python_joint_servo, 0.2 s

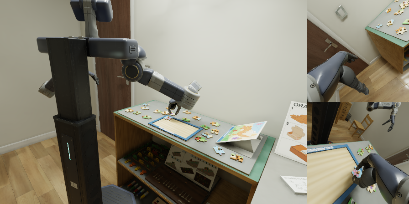R joints 71 67 -85 72 107 -95 -102, 414 -328 80, 0 8 -100, -24 97 7, 11, tips 15 28 124, 15 65 125, 7 43 70, -10 40 61, -22 39 56. L joints -88 -54 123 103 77 -91 -29, 401 409 193, 3 -2 -100, -91 42 -4, 96, tips 15 12 123, 21 -106 124, 4 -106 125, -13 -107 122, -28 -104 102. Torso joints 635. Base. Camera -618 -635 518, 86 39 -32, 42 -91 4
right.servo_j([1.231, 1.164, -1.485, 1.261, 1.865, -1.660, -1.779])
right.gripper.move(0.011)
right.move_thumb(0.015, 0.028, 0.124)
right.move_index(0.015, 0.065, 0.125)
right.move_middle(0.007, 0.043, 0.070)
right.move_ring(-0.010, 0.040, 0.061)
right.move_little(-0.022, 0.039, 0.056)
left.servo_j([-1.536, -0.937, 2.145, 1.803, 1.338, -1.583, -0.504])
left.gripper.move(0.096)
left.move_thumb(0.015, 0.012, 0.123)
left.move_index(0.021, -0.106, 0.124)
left.move_middle(0.004, -0.106, 0.125)
left.move_ring(-0.013, -0.107, 0.122)
left.move_little(-0.028, -0.104, 0.102)
torso.move(0.635)
base.move(0.000, 0.000, 0.000)

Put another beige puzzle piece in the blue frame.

right.servo_j([1.385, 1.177, -1.505, 1.275, 1.869, -1.695, -1.821])
right.gripper.move(0.012)
right.move_index(0.016, 0.065, 0.125)
right.move_middle(0.006, 0.043, 0.072)
right.move_ring(-0.010, 0.040, 0.063)
right.move_little(-0.021, 0.039, 0.057)
left.servo_j([-1.537, -0.937, 2.144, 1.802, 1.338, -1.582, -0.504])
